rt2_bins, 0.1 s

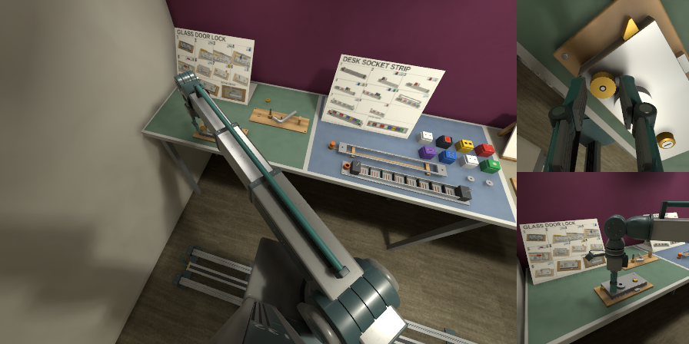R 571 632 945, 0 0 -100, 81 -59 0, 31. Camera 19 189 1642, 48 14 -86, 29 -96 0

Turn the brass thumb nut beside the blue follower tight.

0 128 129 128 128 128 169 172
